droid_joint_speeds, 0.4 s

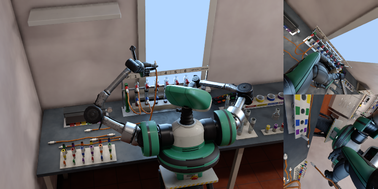R joints 116 47 -110 97 -9 87 -10, 401 -37 225, -15 96 -24, -97 -19 -17, 37, tips 15 21 124, 23 73 125, 6 73 125, -10 40 66, -21 39 60. L joints 142 64 -82 114 -70 70 -42, 466 95 499, 26 -93 -25, -65 -36 67, 9, tips 13 -30 125, 25 -53 126, 6 -54 125, -10 -43 56, -22 -42 51. Torso joints 175. Base. Camera -1066 408 1520, 78 -12 -62, -17 -99 -2

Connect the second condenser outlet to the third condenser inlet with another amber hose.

[-0.08, 0.23, 0.02, 0.18, 0.27, -0.05, 0.14, 0.62, 0.000, 0.000, 0.000, 0.000, 0.000, 0.000, 0.000, 0.000, 0.000, 0.000, 0.000, 0.000, 0.000, 0.000, 0.000, -0.10, 0.15, 0.14, 0.06, 0.03, -0.41, -0.13, 1.00, 0.000, 0.000, 0.000, 0.000, 0.000, 0.000, 0.000, 0.000, 0.000, 0.000, 0.000, 0.000, 0.000, 0.000, 0.000, 0.000, 0.000, 0.000, 0.000]
